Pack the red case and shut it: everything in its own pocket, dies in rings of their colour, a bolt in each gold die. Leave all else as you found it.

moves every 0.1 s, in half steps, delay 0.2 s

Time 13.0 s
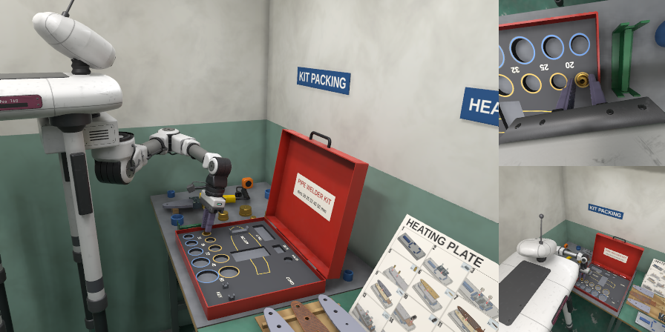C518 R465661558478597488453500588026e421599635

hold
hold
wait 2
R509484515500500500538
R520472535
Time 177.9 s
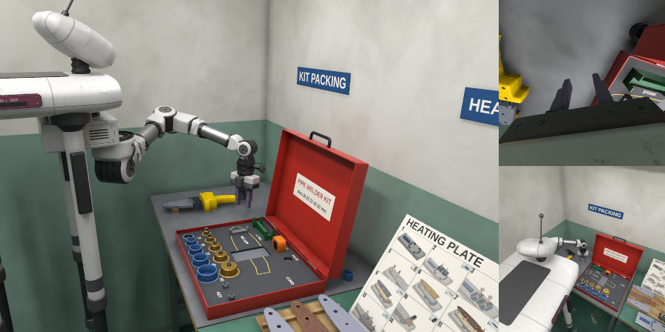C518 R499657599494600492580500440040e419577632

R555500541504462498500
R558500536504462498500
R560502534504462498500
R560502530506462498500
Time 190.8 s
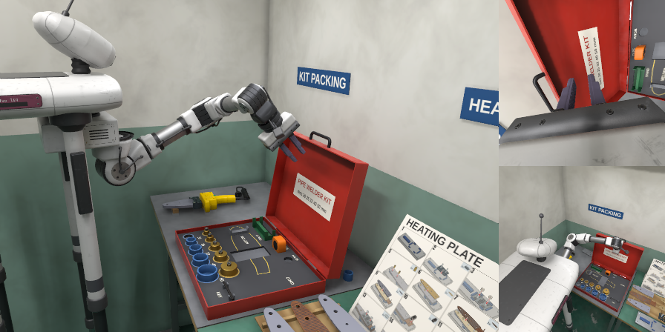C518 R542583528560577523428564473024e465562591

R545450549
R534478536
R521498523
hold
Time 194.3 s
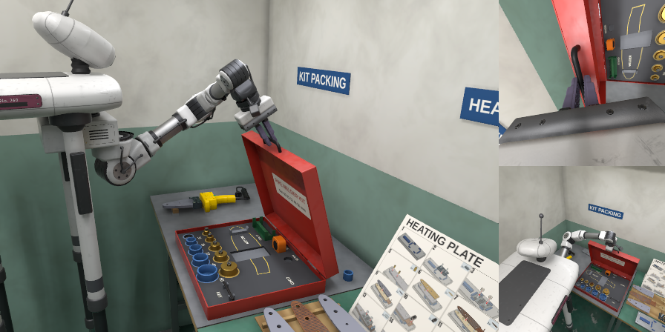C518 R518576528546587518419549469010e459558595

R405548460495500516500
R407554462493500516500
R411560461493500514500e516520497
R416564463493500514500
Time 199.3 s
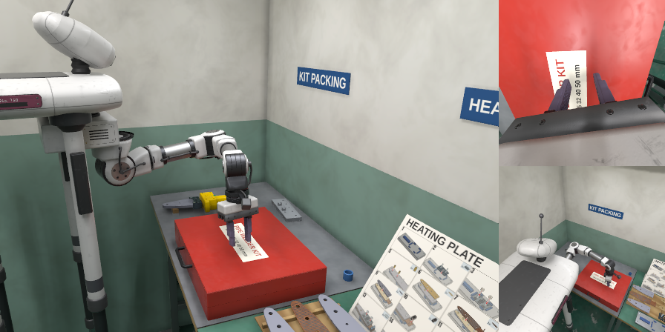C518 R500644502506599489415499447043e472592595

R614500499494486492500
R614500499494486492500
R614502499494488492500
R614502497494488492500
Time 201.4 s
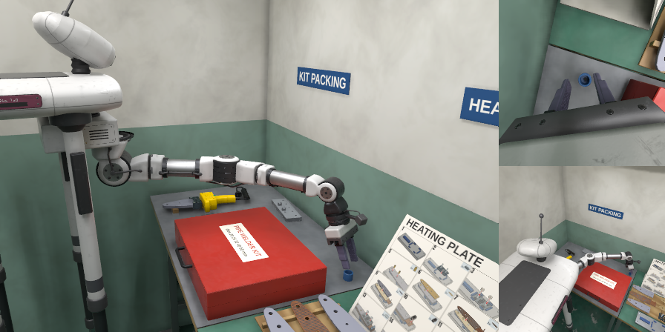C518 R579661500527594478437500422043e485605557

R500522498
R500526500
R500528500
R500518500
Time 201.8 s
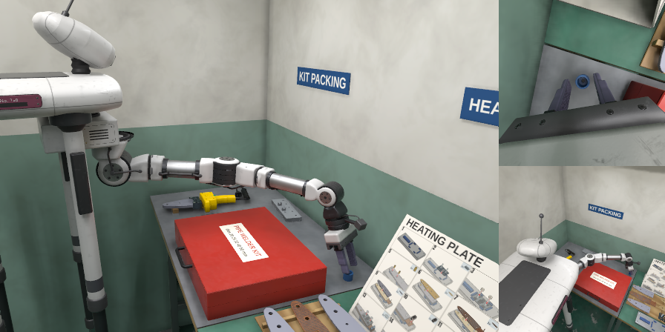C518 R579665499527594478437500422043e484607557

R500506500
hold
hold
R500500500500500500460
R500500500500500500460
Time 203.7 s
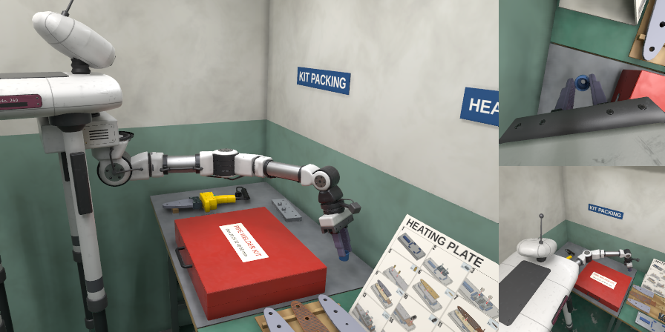C518 R574651503526594477432500426027e483601567

R413476576500520502500e451496609
R411490578500520502500e444506604
R409496578500518502500
R407502576500518502500
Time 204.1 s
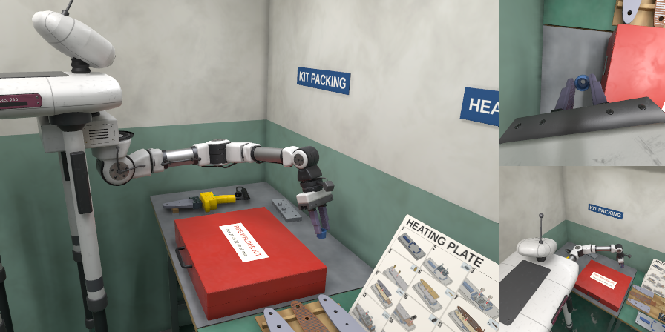C518 R558642518523594474423501436027e475598590

R406498574500520502500
R404500572500520504500
R402500572500520504500
R400500570500520502500
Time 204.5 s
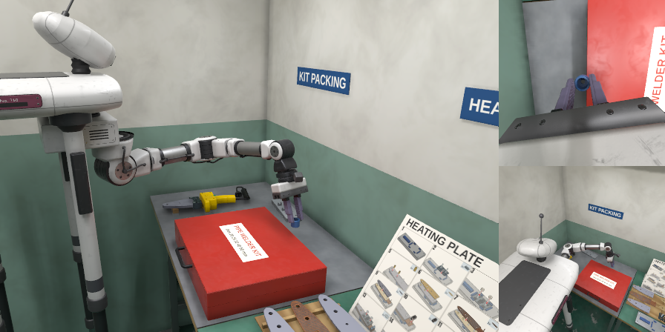C518 R539641534519594471415501447027e461600610

R398500566500520502500
R398500562500516502500
R398500560500512502500e403520550
R398498560e400522542
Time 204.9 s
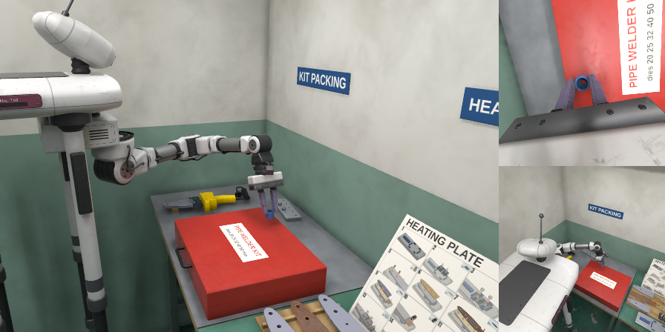C518 R519640548515594469409501459027e443603625

R395498559
R393500557
R393502553
R393510553
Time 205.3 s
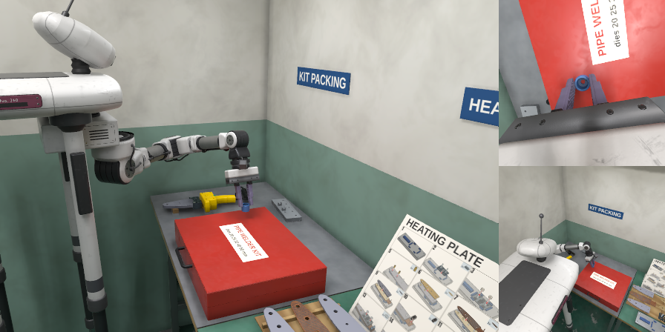C518 R498639561513594469407501464027e422607635

R395518553
R399534550
R407552546500502504500
R422574537
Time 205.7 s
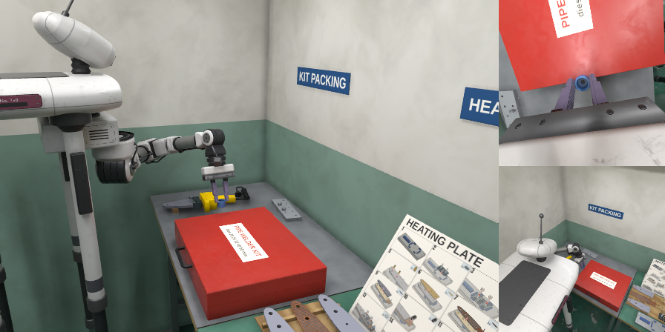C518 R476641572513594468407501464027e396612639

R442586530
R467582516
R484564507e469540480
R496536502
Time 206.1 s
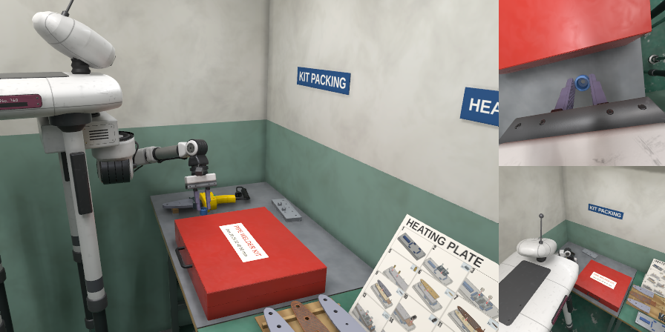C518 R460655580512594468406500465027e373622634

hold
hold
hold
R500500500
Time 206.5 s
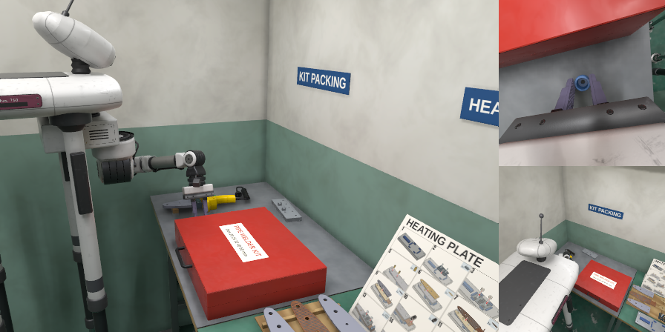C518 R459664581512594468406500465027e369627631

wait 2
R500514500
R500528500
R498530502
R498520502
hold
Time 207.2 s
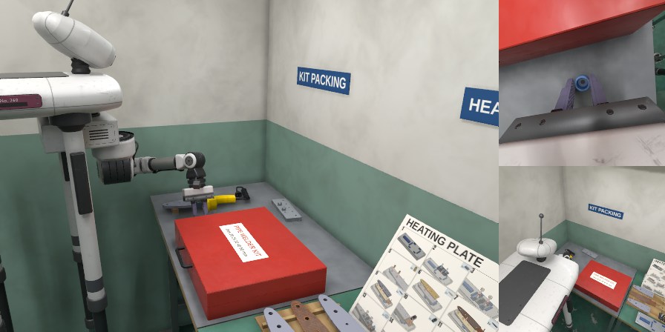C518 R459666581512594468406500465027e368628631

R500512500
hold
hold
R500512500500500502510
R500512500500500502508
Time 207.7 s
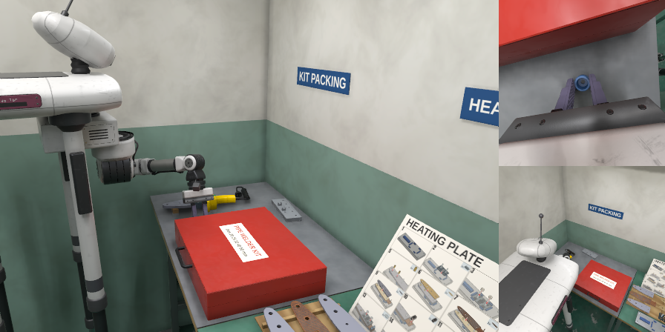C518 R459668581513594468406501465027e367629630

hold
hold
R500502500
hold
R500490500
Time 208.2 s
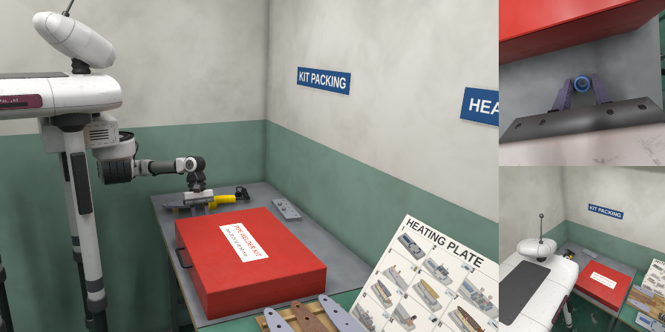C518 R459669581512594468406500465035e367630630

R500478500
R508460501502504500500
R524448506502510500500
R547442515504520502500
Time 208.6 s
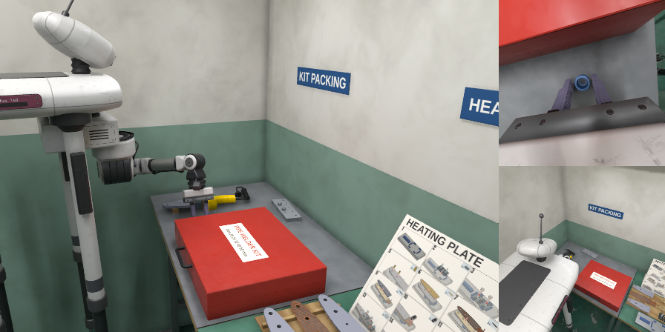C518 R459666581512594468406500465035e368628631

R569442522506530502500
R586446525508534501500
R594450526510536501500
R598452528510536501500
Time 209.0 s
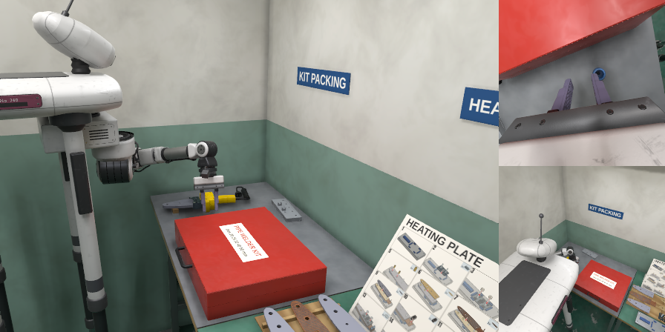C518 R469654585506595470402500481035e382620636

R598450526510536499500e616456497
R596452522510536499500e604452492
R595452520510536497500e597428486
R597452516510534497500e597422476
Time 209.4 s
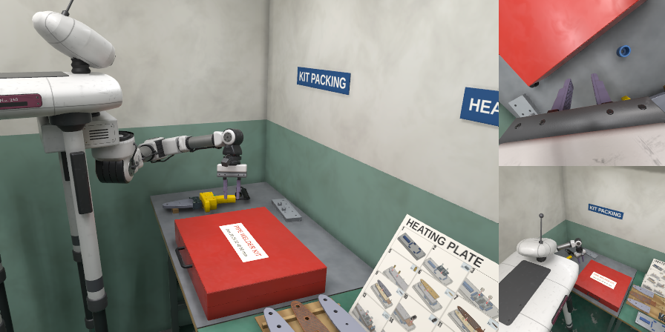C518 R489644590498597476400500507035e407609638

R599450510510534497500e594434468
R592456500510534497500e590434460
R584462493508530496500e578440459
R571484486508526496500
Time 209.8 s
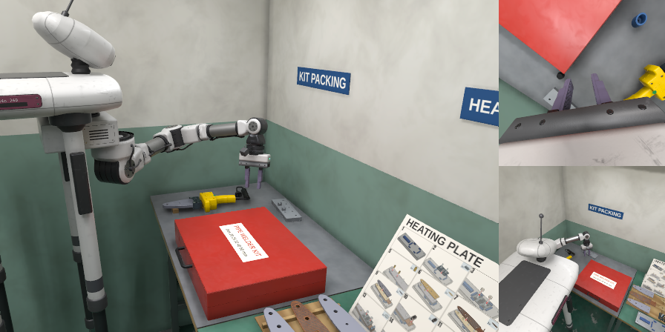C518 R510634592494598483405499532035e427595633

R557516484506524496500
R545552487506524496500
R534584494508530496500
R522602497508528496500
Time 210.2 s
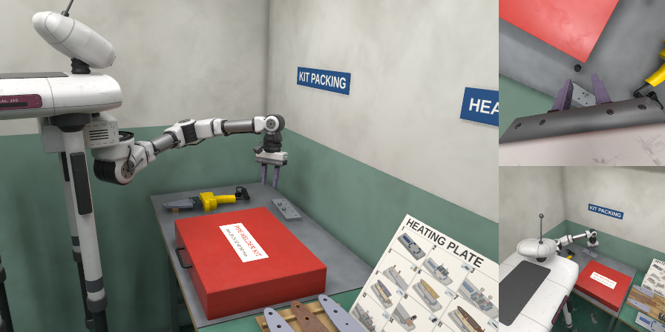C518 R524633589493599488413500550035e442588625

R514608497504518496500
R508596500502508498500
R504578500
R500550500
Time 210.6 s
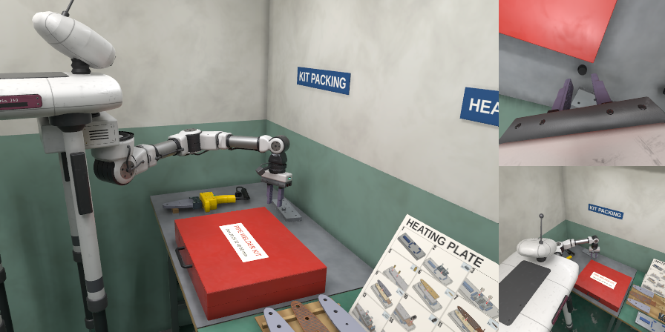C518 R528654588494600493422500563035e446597623

R500522500
R500506500
R500500500
hold
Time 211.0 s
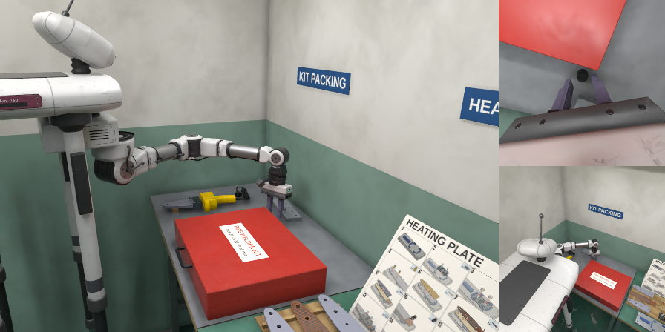C518 R528663588494600493423500563035e446602623

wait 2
R502508502
R504516504
R502520504
R500520502
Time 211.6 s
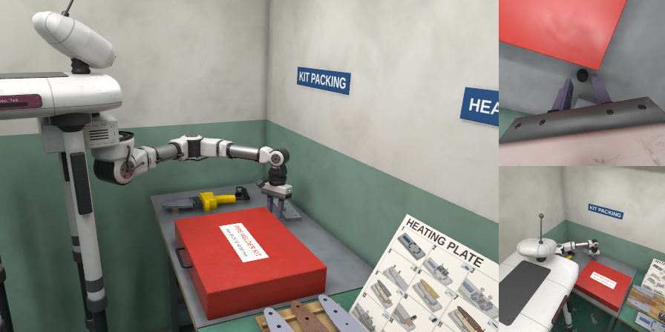C518 R528664588494600493423500563035e446602623

R500524500
R500526500
R500518500
hold
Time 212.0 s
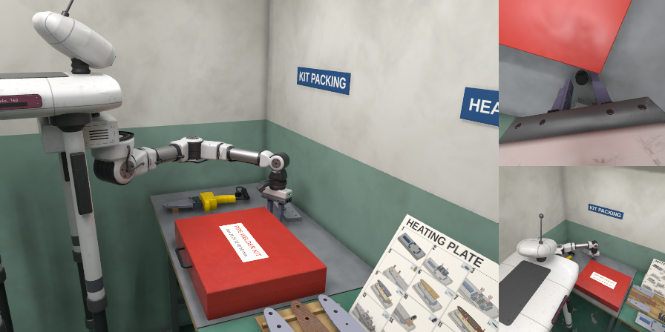C518 R528668589494600493423500563035e446605623

R500500500
hold
R500500500500500500465
hold
R500500500
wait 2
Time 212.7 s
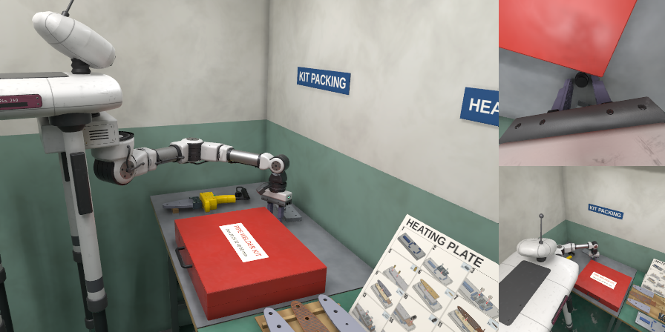C518 R528670589494600493423500563035e446606623

hold
hold
R500492500
R498484502
R489470513
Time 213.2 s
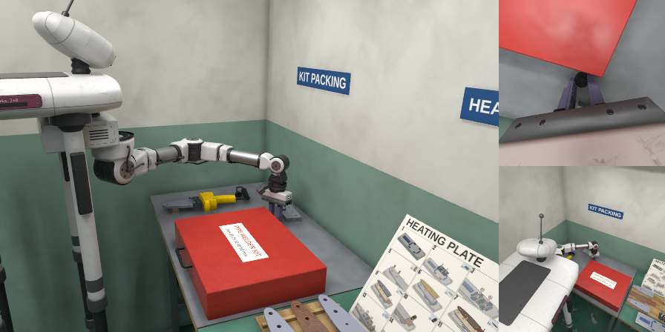C518 R528670589494600493423500563022e446606623

R474464530
R451470553
R434484570
R420494567
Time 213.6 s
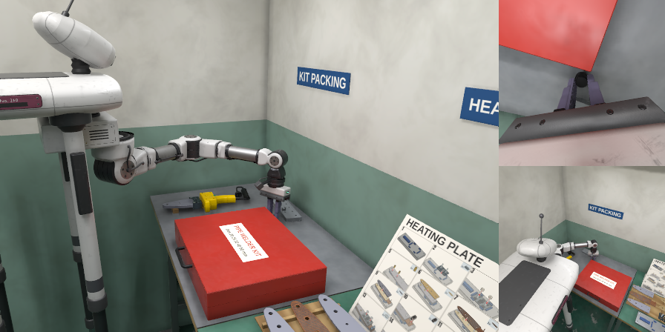C518 R526665591495600494423500563022e444603625

R413498550
R409500516
R407502486
R409504458e431506518
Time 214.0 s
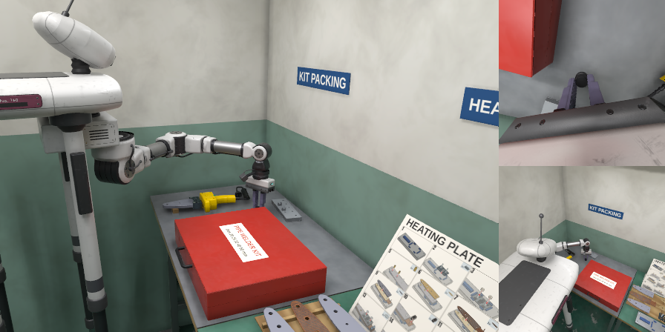C518 R511662604495600493423501563022e427601633

R414506443e443510512
R433512448
R454516463
R477514479
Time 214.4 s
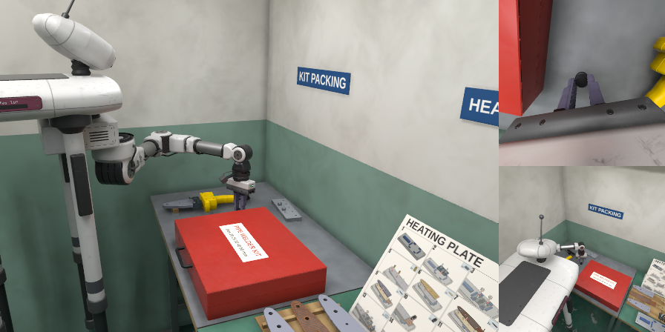C518 R492663598495600494423500563022e412602638

hold
hold
hold
hold
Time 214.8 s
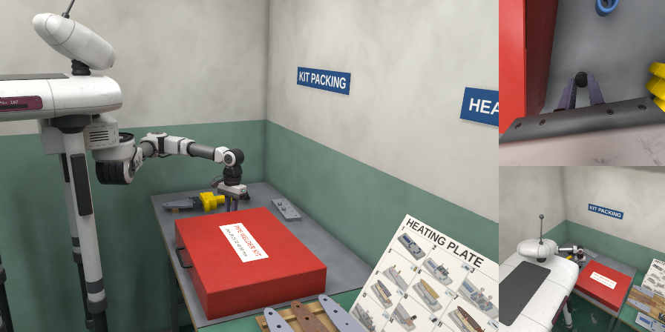C518 R486665593495600493423500563022e408603638

R500514500
R500528500
R500530500
R500520500
hold
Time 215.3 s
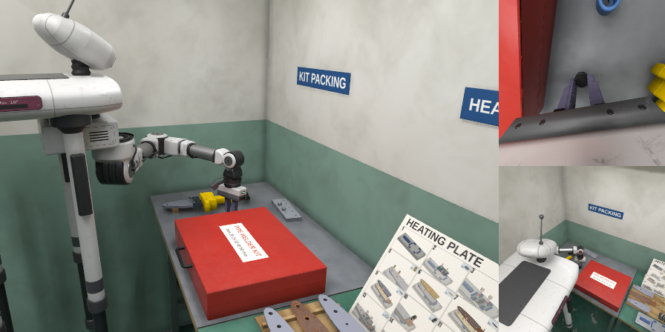C518 R486668593495600493423500563022e408605638

R500508500
hold
hold
R500508500500500500510
R500508500500500500505
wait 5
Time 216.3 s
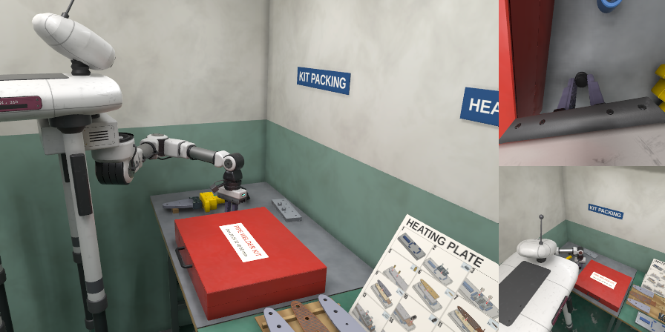C518 R486669593495600493423500563022e408606638

hold
R500492500
R500476500
R500458500500498500500
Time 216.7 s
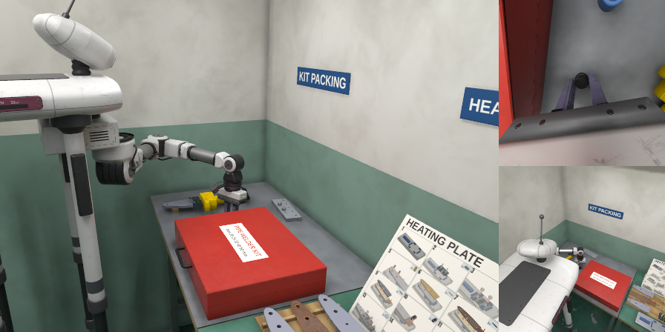C518 R486671593495600493423500563027e408606638

R500442496
R501426484500490500500
R500418468502480500500
R501426448502474500500
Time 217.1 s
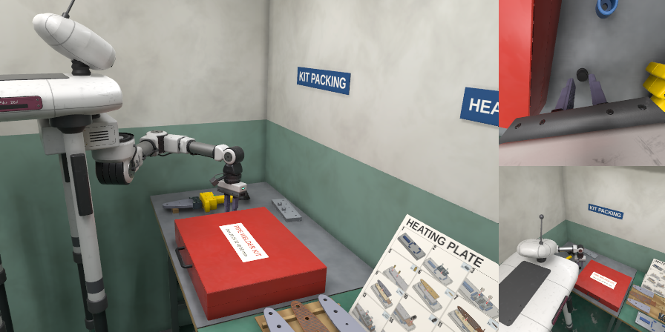C518 R486661593495600493422500562027e408602638

R499446426502472498500
R496470408502472498500
R490488398502470500500
R483498393500470500500
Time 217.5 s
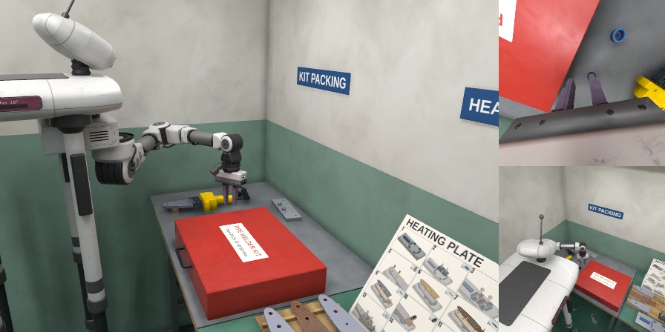C518 R485647581497600494411500546027e413593637

R473500393500470498500
R465500396500470498500
R459500396502468500500
R458500398502468500500
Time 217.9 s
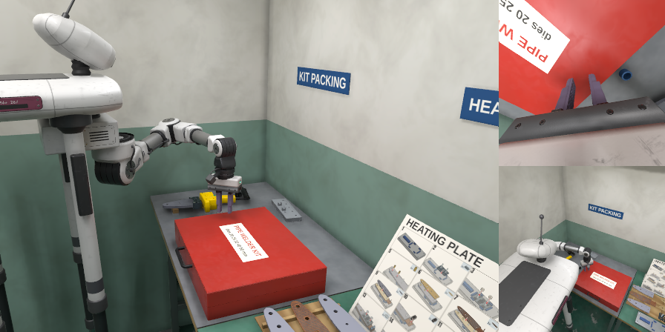C518 R481646559499600495404500526027e424589633

R454500401500468500500
R452498401500468500500
R450498401500468500500
R448500401500468500500
